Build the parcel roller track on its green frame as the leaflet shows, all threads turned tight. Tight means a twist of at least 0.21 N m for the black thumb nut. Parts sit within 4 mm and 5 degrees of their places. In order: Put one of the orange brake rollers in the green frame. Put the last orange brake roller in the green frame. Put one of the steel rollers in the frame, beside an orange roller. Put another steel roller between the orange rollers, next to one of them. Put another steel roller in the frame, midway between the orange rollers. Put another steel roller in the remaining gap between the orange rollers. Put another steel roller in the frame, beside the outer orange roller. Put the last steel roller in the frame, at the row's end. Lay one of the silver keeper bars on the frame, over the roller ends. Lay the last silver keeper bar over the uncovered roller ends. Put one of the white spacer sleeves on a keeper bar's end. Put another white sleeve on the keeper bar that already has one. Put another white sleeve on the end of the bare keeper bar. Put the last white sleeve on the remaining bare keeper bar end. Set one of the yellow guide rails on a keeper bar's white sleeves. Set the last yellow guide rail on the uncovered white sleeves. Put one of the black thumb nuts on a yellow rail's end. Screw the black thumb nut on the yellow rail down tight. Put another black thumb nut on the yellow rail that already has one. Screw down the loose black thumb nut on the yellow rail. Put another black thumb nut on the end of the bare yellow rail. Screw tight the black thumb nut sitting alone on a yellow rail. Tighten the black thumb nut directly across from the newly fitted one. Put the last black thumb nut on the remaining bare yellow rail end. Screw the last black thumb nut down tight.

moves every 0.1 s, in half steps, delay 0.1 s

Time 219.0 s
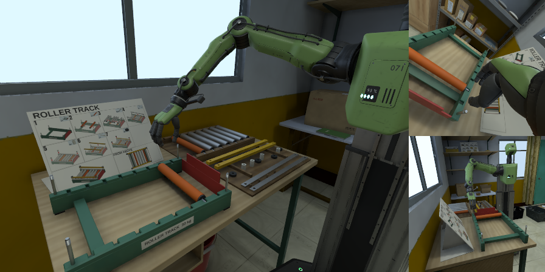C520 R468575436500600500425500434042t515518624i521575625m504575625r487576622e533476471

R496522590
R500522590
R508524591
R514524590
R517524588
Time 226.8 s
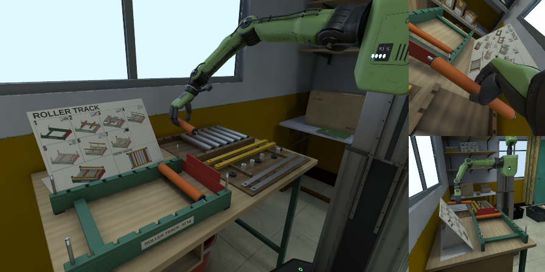C520 R476571477502600502417503444025t516526624i520566625m505565625r487565621e546472491

R499502405499518503500
R508500409497516504500
R515496417497516504500
R515494435497512504500
R511494453498508501500
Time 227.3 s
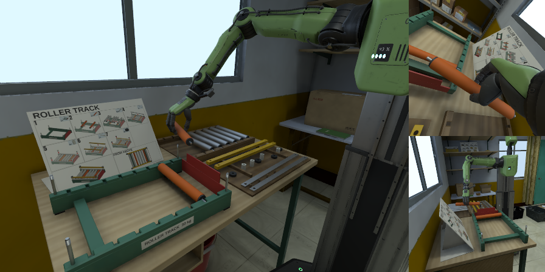C520 R478571453500600500409501458025t515525624i520566625m504565625r487565621e540466484

R507496474498506501500
hold
hold
hold
hold
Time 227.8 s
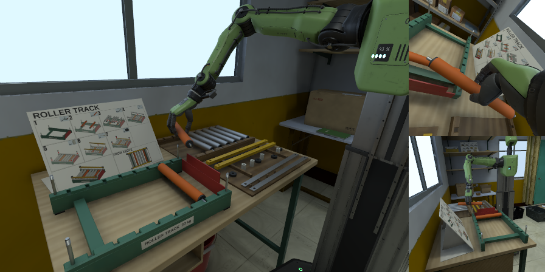C520 R479571449500600499408500461025t515525624i520566625m504565625r487565621e539464482

B505500507
B515500521
R497500495 B526501539
R493502490 B535502554
R492502489 B542502562
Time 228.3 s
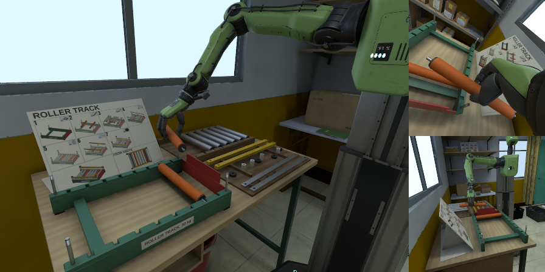C520 R469570432500600499411499454025t515525624i520566625m504565625r487565621e529465473

R498500492502498499500 B545503565
R503498496 B543503564
B539502556
B531501543
B520501529
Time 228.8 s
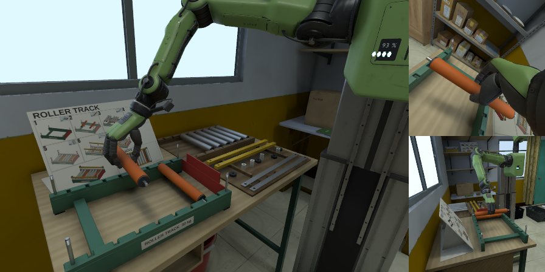C520 R447571378500600500425500434025t515525624i520566625m504565625r487565621e495464432

R504496507 B508500513
R505496509498502501500
R505494509
hold
hold
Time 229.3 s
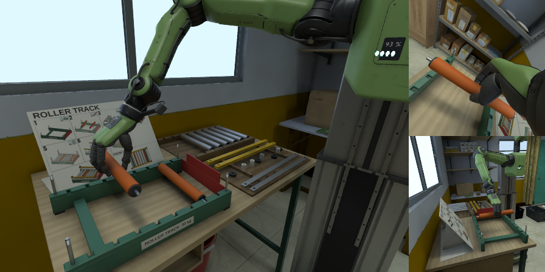C520 R445571371500600499427499432025t515525624i520566625m504565625r487565621e489464422

hold
hold
hold
R500496500500502500500
R497498495503504501500
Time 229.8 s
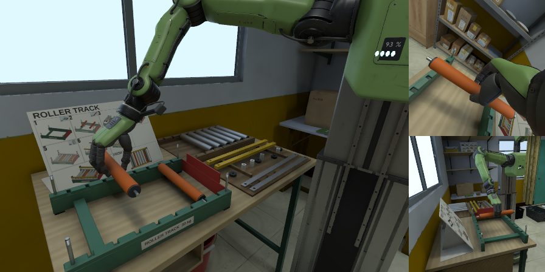C520 R445571371500600499427500432025t515525624i520566625m504565625r487565621e490465422

hold
hold
hold
hold
R502500499
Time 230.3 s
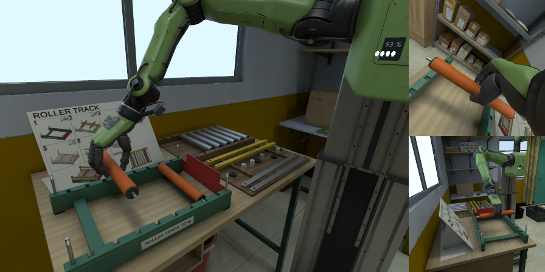C520 R444571370500600500426500433025t515525624i520566625m504565625r487565621e489464421

R502512499e501514502
R499528498e501530502
R499542498e498540496
R499552498e496542488
R500554500e497542490
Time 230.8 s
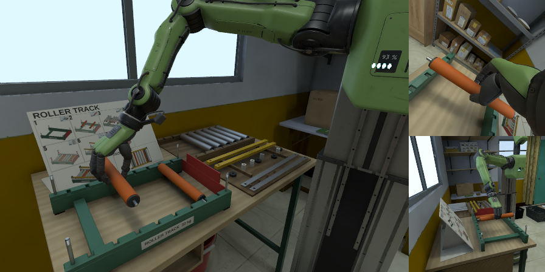C520 R445578370500600501426500433025t515525624i520566625m504565625r487565621e489469420

R499550498498500501500e498542496
R498546496e499542498
R499546498e499542498
R499546498e500544500
R498544496e501544502
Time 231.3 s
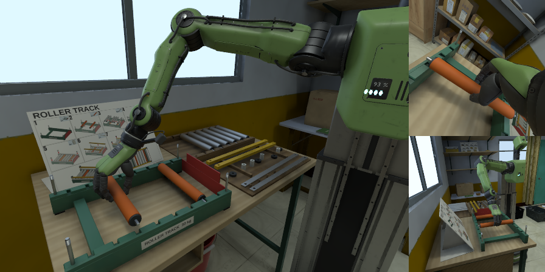C520 R445591370500600501425501434025t515525624i520566625m504565625r487565621e489482419

R498534496e503544510
R499520498e502530508
Re502510504
R502498499
hold
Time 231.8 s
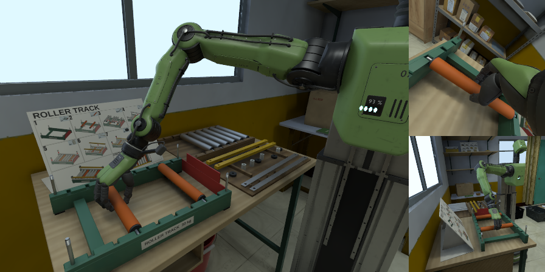C520 R444597370500600500426500433025t515525624i520566625m504565625r487565621e489490421

hold
hold
R500500500t499521494i500489497m500492497r500497499
Rt500499500i500499500m500499500r500499500
Rt500499500i500501500m500501500r500502500
Rt500498500i500503500m500503500r500503500
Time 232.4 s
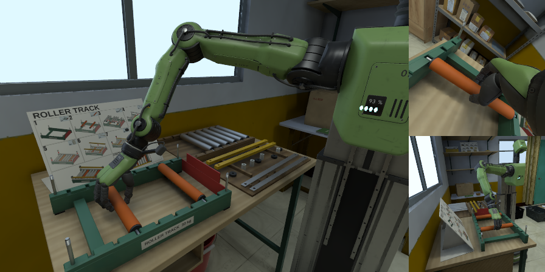C520 R444597370500600500425500433028t515523625i520566625m504566626r487565621e489490420

Rt500498500i500504500m500504500r500504500
Rt500496500i500506500m500506500r500505500
Rt500498500i500503500m500504500r500504500
Rt499500500r500503500
Ri501500500
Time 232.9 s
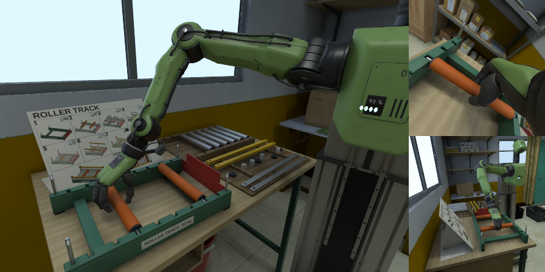C520 R444597370500600500425500433038t515519625i520572625m504572626r487572621e489490420

Rt500502500
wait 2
R502496499
R502484499e501486502
R500468500e501470502
R500452500e503460505
R502444499e504458512
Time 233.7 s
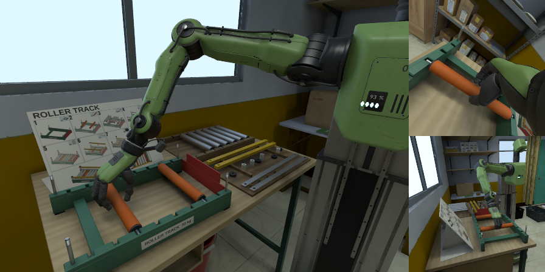C520 R444594370500600500426500433036t515521625i521572625m504572626r487573621e489487420

R503444501e503458510
R504448503e503458505
R504452503e501458502
R503454501e499456498
R501462502e496454488
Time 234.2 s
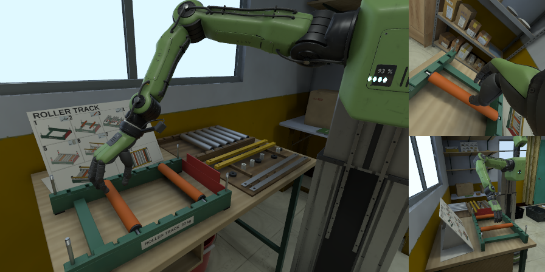C520 R444580370499600499426498433036t515521625i521572625m504572626r487573621e489475422

R501478502e498472492
hold
hold
hold
hold
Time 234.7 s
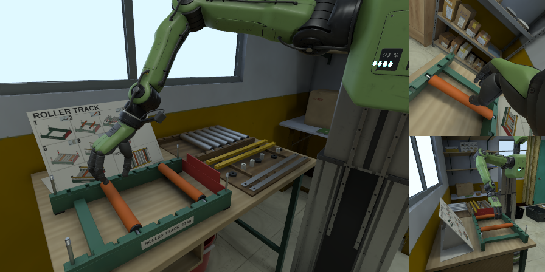C520 R444575370500600500426500433036t515521625i521572625m504572626r487573621e489469421

hold
B498500494
B493500480
R502500504 B486500463
B481501448
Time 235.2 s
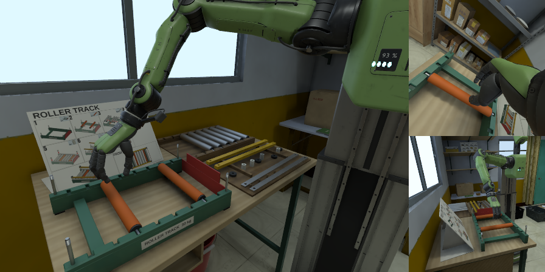C520 R445576374500600500424500435036t515521625i521572625m504572626r487573621e491468424

R505498509 B477501438
B476502433
B476502434
B478501442
B482501454
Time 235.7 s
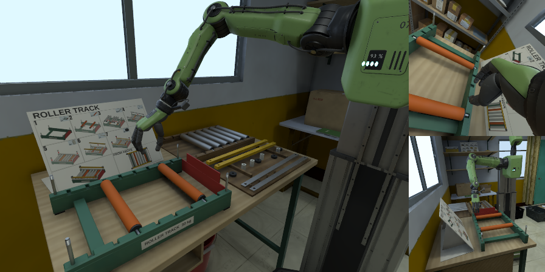C520 R458576421500600500411500454036t515521625i521572625m504572626r487573621e514469459

B488501467
R497500495 B494500484
R494500492
R494500494
hold
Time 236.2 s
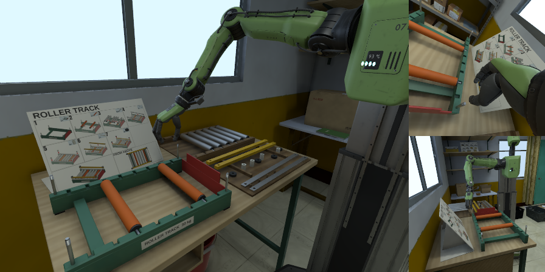C520 R467575440500600500407500463036t515521625i521572625m504572626r487573621e527469472

R503500501
hold
hold
hold
R497506524502496499500t500498500i500502500m500502500r500502500
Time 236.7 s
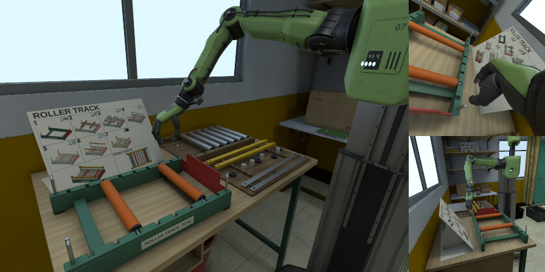C520 R467575440500600500407500463036t515521625i521572625m504572626r487573621e526468472

R495510555501492497500t500497500i500503500m500503500r500503500
R497514576501490497500
R503516587503488496500
R509516593503486496500
R515514592501486497500
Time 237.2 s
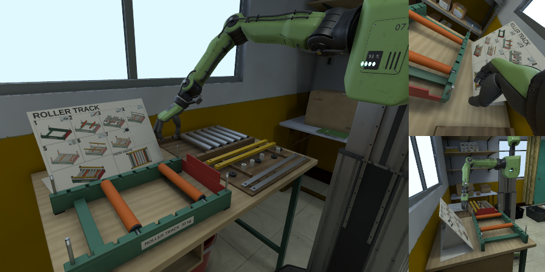C520 R467579455502600501410502456042t515519625i521575625m504575626r487576621e531474478

R524514592501486497500
R528514591502488499500
R534512589502488499500
R540510588500488500500
R547510584500488500500
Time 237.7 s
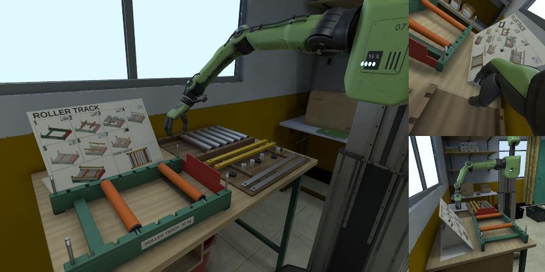C520 R473582480503600502417504445042t515519625i521575625m504575626r487576621e540482486

R552508581500488500500
R555506577498488501500
R555506570498488501500
R550504555500490500500
R540502542501494502500
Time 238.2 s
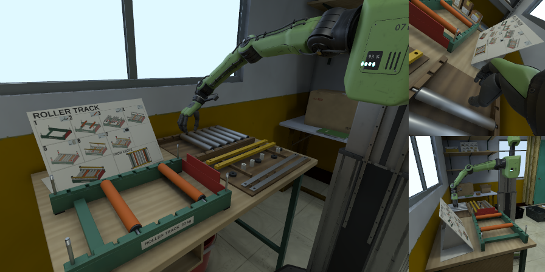C520 R487584502502600501424502435042t515519625i521575625m504575626r487576621e550490491

R524500524
R511500508500500500500
hold
hold
hold
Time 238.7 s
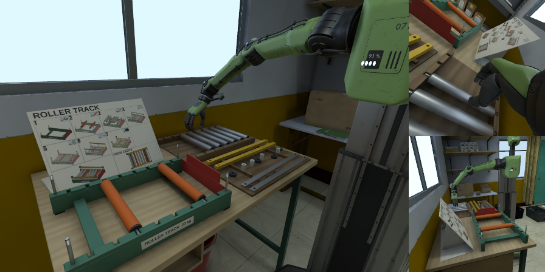C520 R493585508501600501425501433042t515519625i521575625m504575626r487576621e553492493

hold
hold
R500508500e497510499
R500524500e499526498
R500542500e500538500
R500552500e503546501
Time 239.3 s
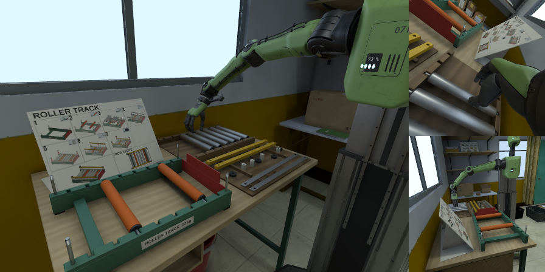C520 R493587508501600501425502433042t515519625i521575625m504575626r487576621e553494493

R498552501e503546501
R498550501e501544502
R498546501e500544500
R498538501e497542499
R498522501e495530498
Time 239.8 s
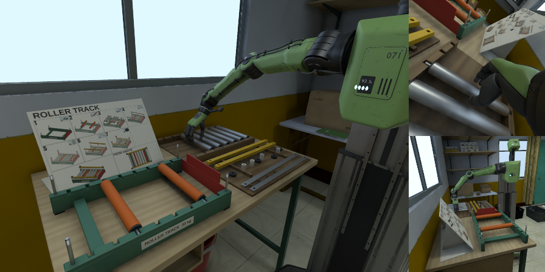C520 R493601507501600502425502434042t515519625i521575625m504575626r487576621e554507493

hold
hold
hold
hold
R500500500
